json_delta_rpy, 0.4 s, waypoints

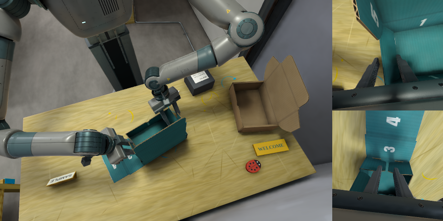R 532 -122 76, -1 32 -95, -100 -6 -1, 33. L 494 104 43, 40 10 -91, 10 -99 -7, 50. Base. Camera 769 -34 836, -39 15 -91, 45 89 -5

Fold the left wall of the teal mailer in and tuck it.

{"right": {"position": {"x": -10.8, "y": -3.1, "z": 9.7}, "rotation": {"roll": -3.1, "pitch": -4.5, "yaw": 16.6}, "grip": 0.00}, "left": {"position": {"x": -4.5, "y": 2.7, "z": -20.8}, "rotation": {"roll": 1.6, "pitch": -2.3, "yaw": -1.0}, "grip": 0.08}, "base": {"forward": -0.1, "left": 0.0, "turn_left": 0.0}}
